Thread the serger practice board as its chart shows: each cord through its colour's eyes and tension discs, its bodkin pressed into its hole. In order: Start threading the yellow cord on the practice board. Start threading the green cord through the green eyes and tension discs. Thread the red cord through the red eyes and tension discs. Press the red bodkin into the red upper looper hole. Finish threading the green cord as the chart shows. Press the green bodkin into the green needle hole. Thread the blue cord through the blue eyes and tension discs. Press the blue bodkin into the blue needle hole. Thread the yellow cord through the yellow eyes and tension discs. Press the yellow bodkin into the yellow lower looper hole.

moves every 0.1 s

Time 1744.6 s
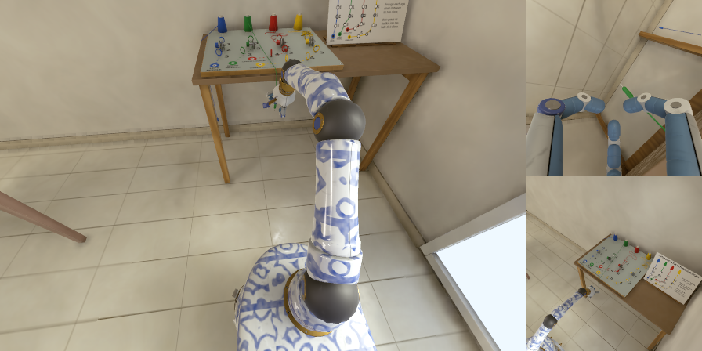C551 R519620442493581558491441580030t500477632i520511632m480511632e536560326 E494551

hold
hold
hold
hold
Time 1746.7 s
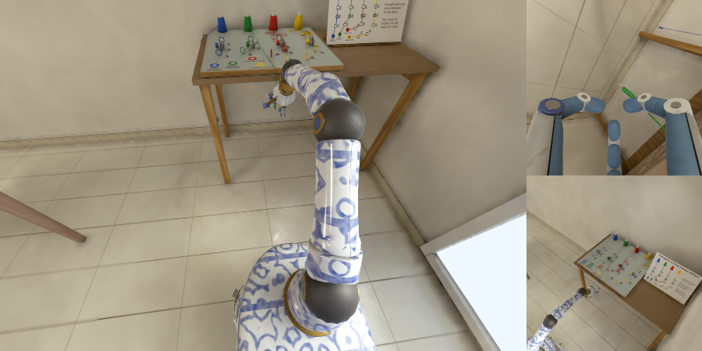C551 R519620442493581558491441580030t500477632i520511632m480511632e536560326 E494551

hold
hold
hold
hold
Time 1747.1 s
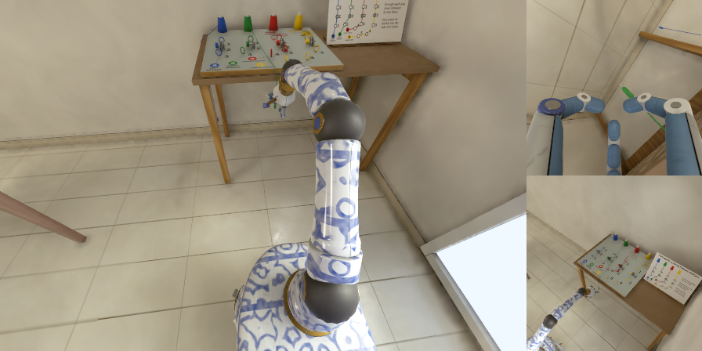C551 R519620442493581558491441580030t500477632i520511632m480511632e536560326 E494551

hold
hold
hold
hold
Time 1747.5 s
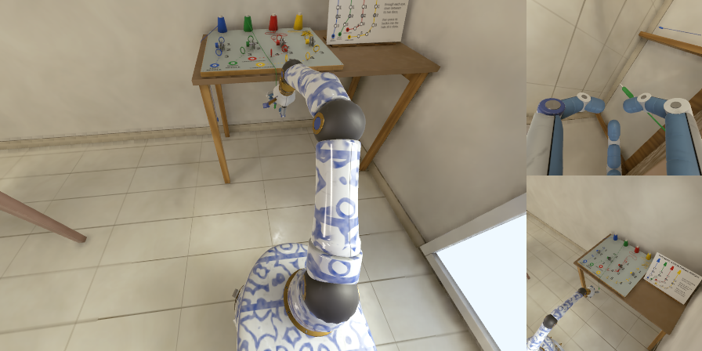C551 R519620442493581558491441580030t500477632i520511632m480511632e536560326 E494551

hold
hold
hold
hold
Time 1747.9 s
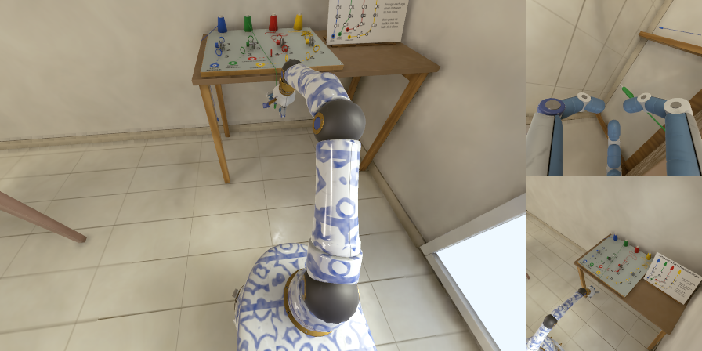C551 R519620442493581558491441580030t500477632i520511632m480511632e536560326 E494551

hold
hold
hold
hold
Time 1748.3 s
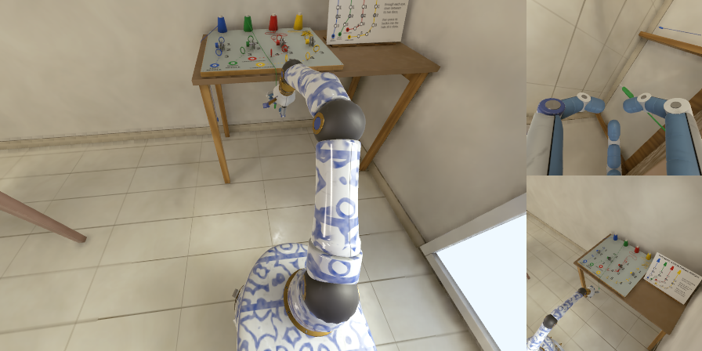C551 R519620442493581558491441580030t500477632i520511632m480511632e536560326 E494551

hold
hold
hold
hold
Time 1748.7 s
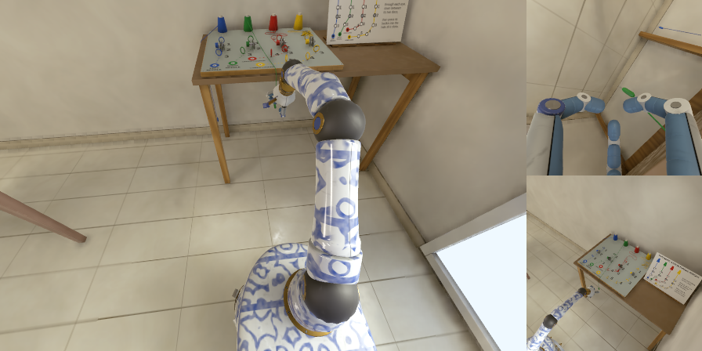C551 R519620442493581558491441580030t500477632i520511632m480511632e536560326 E494551

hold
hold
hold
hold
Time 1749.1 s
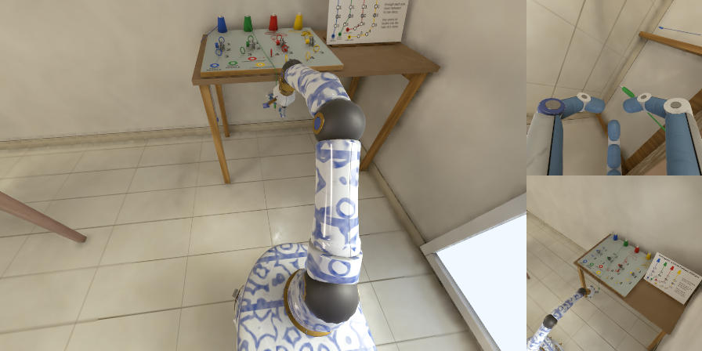C551 R519620442493581558491441580030t500477632i520511632m480511632e536560326 E494551

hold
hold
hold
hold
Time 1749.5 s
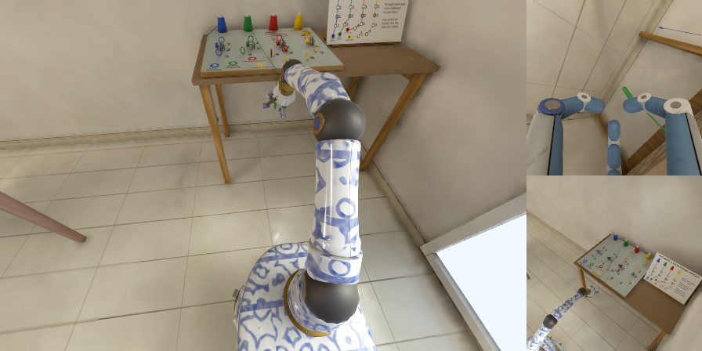C551 R519620442493581558491441580030t500477632i520511632m480511632e536560326 E494551

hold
R500499501t500501500
R499498506501500500500i499500500m501500500
R498497511503500501500t500502499i498499499m502499499
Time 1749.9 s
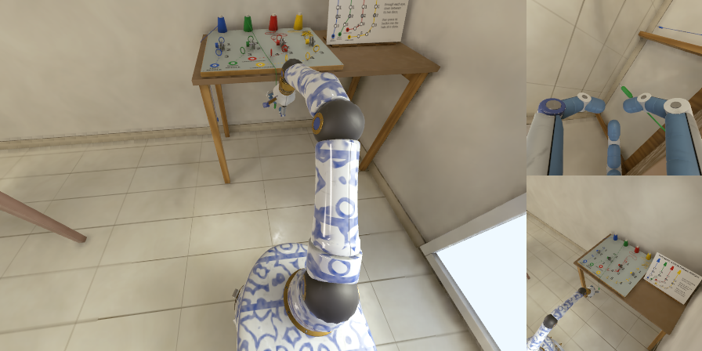C551 R519620443493581559491441580029t500478632i519511632m480511632e536561326 E494551

R497501514t500500501i499500500m501500500
R498505512502500500500t500501500i498499499m502499499
R499505507t500501500
R500501502
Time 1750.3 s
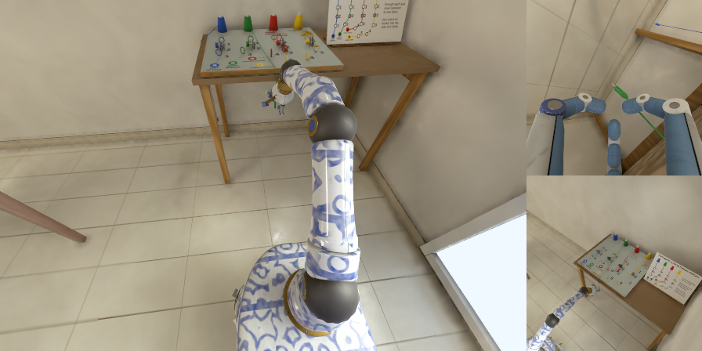C551 R519621448493579561491439578026t500479632i518510632m482510632e535565330 E494551

Rt500499500i500500501m500500501
R500500500t500501500i499499500m501499500
hold
Ri500500501m501500501
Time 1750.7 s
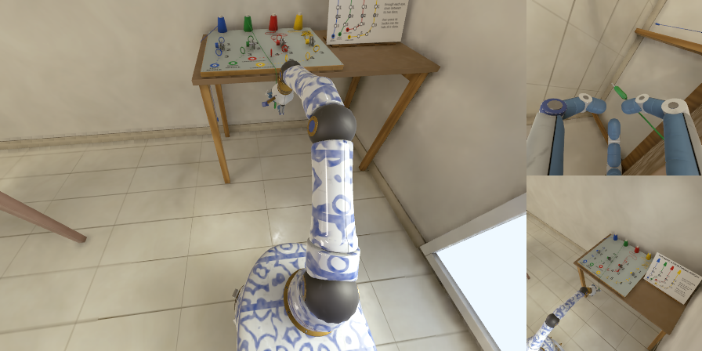C551 R518621448493579561491438578024t500480632i517510632m483510632e535565330 E494551

Ri498499500m502499500
Ri500500501m500500501
hold
hold
